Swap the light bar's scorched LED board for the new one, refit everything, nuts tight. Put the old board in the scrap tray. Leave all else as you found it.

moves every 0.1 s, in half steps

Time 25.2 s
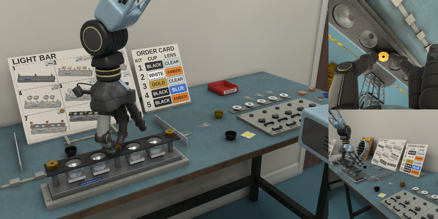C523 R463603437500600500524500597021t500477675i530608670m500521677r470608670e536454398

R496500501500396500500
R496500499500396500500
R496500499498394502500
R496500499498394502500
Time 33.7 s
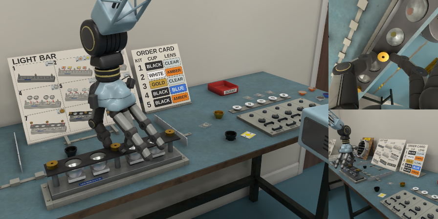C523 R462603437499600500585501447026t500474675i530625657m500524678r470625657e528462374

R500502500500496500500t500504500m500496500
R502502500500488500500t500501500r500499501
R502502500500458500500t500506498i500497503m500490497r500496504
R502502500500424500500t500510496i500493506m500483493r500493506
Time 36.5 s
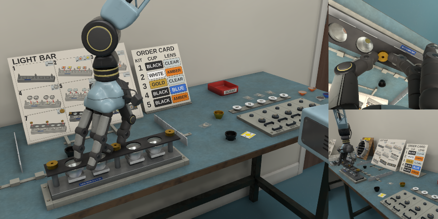C523 R462603438501600501445501416019t500477675i530603674m500520677r470594676e547456437

R500498500500402502500
R500496500500402500500
R500496500500402500500
R502498502500402500500
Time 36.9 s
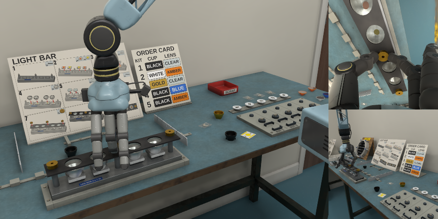C523 R462603438501600501516501401019t500477675i530603674m500520677r470594676e550460447

R500496502500404502500
R500496502500406502500
R500498502500406502500
R500496502500406500500
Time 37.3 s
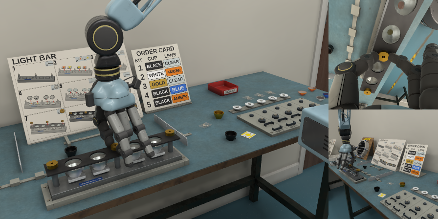C523 R462603438500600500577500436019t500478675i530603674m500521678r470594676e553465456

R500496502500408500500
R499496504502408502500
R500496502502412502500
R500498502500442500500
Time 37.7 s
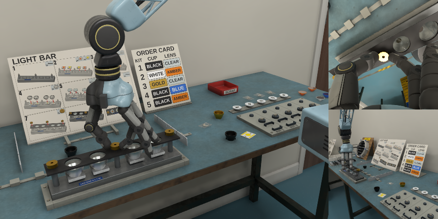C523 R462603438500600501600500500019t500478675i530603674m500521678r470594676e556471464

R500498502500476500500
hold
hold
R500496502t500509497m500483494
Rt500504499i500502499m500493498
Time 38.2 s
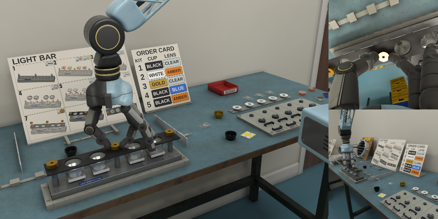C523 R462603438500600500599500511020t500478675i530603674m500521678r470594676e556472466

Rt500499500i500501500m500501500
R500496502500504500500
R500498502500506500500
R502500500500512500500t500498500i500499500m500499499
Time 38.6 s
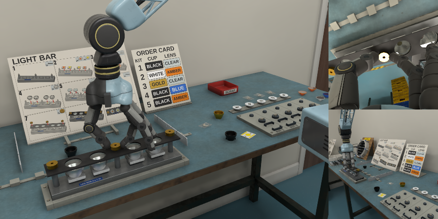C523 R462602438500600501600500509023t500477675i530603673m500524678r470594676e556471466

R502500498500542500500t500497500i500502499m500501499r500504498
R500500498498574500500t500493500i500507496m500505499r500510495
R500500498498590500500i500514490m500506500r500516492
R502500500500594498500i500513490m500505500r500521488
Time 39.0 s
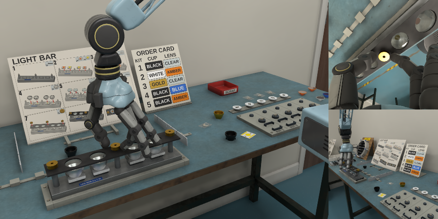C523 R462603438499600500593501463032t500472675i530609670m500527678r470603672e555467460

R500498500500592498500i500509493m500502500
R500500500500594498500i500508494r500513490
R500500500500594500500m500499500r500508493
R502500500500594500500i500512490r500506495
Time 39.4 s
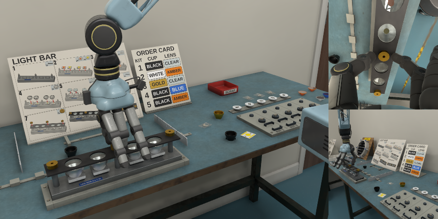C523 R462603438500600500547500412036t500470675i530616665m500529678r470621660e552462451

R502498498500596500500i500509492
R500500500500598498500i500505495
R500500500500598498500i500502498
R500500500500598500500
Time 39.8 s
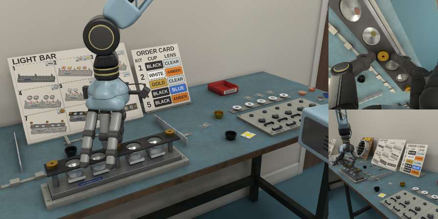C523 R462603438501600500475501403035t500470675i530623658m500528678r470624657e548457441

R502498500500600500500
R502498498498600500500
R500500500498598500500
R500500500500598498500
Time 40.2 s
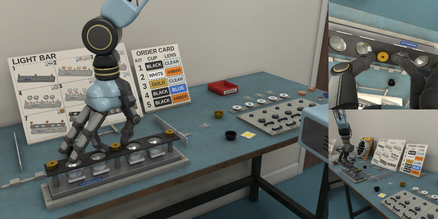C523 R462602438500600500416500446035t500470675i530625657m500528678r470624657e546454432

R500500498500600498500
R500500498500600500500
R502500500500600500500
R502498500500598500500
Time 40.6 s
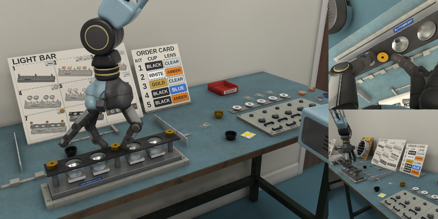C523 R462602438500600499402500518035t500470675i530625657m500528678r470624657e543453422

R500500500500598500500
R500500500500600498500
R500500498500600498500
R500500498500598500500
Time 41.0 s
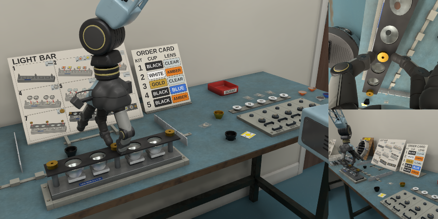C523 R462602438500600499441501581035t500470675i530625657m500528678r470624657e540452412

R502500500500598500500
R502500500500600500500
R500500500500600500500
R500500500500600498500
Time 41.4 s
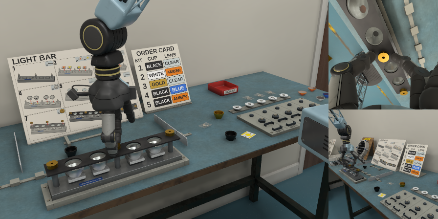C523 R462602437499600499512501599035t500470675i530625657m500528678r470624657e537453403

R502500500500600498500
R500500500502598498500
R502500498502598500500
R500500498500600500500
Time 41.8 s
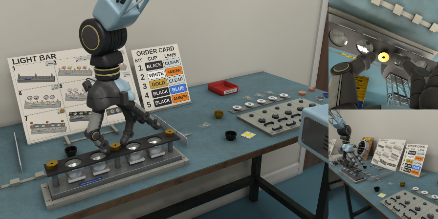C523 R462602437499600500576501565035t500470675i530625657m500528678r470624657e534455392

R500500500500600500500
R500500502500580500500
R502500500500540498500
hold
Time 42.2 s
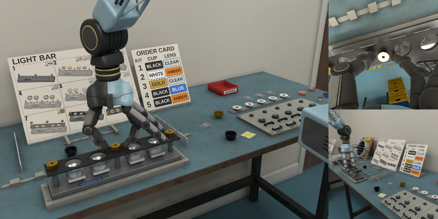C523 R462602437500600500599500514035t500470675i530625657m500528678r470624657e532457385

R500500500502500500500
hold
hold
R500500500t500502500m500498500
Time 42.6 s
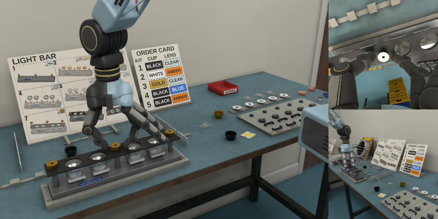C523 R462602437499600501599500514035t500470675i530625657m500528678r470624657e532457384

R500502500t500504500m500494500
R500502500t500504501m500496501
Rt500504501m500496501
R500500500500498500500t500504500m500496500
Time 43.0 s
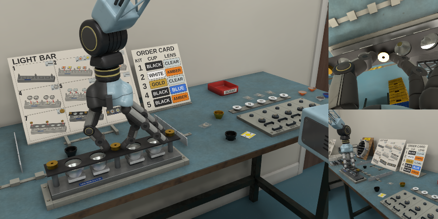C523 R462603437500600501599500514027t500474676i530625657m500524678r470624657e532457384

R500502500t500502500m500499500
R500502500500496500500t500504499i500499501m500493498r500499501
R502502500500488500500t500508497i500494505m500487495r500496504
R500502500500456500500t500513495i500493506m500480492r500493506
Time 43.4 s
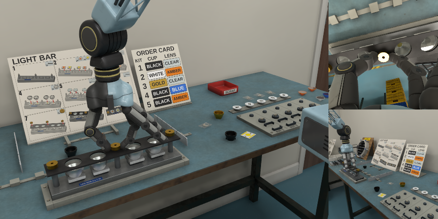C523 R462603437500600501597500522021t500477675i530622660m500521677r470622659e532457385

R500500500500420500500i500492506m500480492r500492507
R500500500498404500500i500492506r500492506
R500498502498400500500i500492506r500492506
R500498502500400502500i500492505r500493505
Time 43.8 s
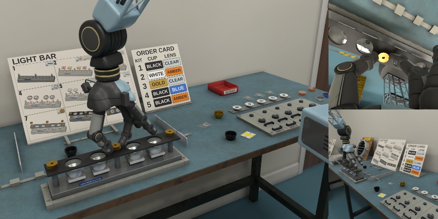C523 R462603437500600500559500581019t500478675i530612667m500521677r470610669e534455394

R500498500500402502500i500492505r500497502
R500498500500400500500i500492505
R498498500500398500500i500492505
R498498500500396502500i500492505e513496545
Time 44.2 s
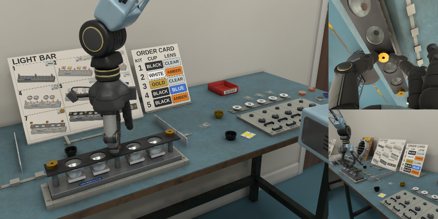C523 R463603438500600500487500599019t500478675i530603673m500521677r470605672e538453404

R498498500498396502500
R498498500498396500500
R498498500500398500500
R498498500500398502500
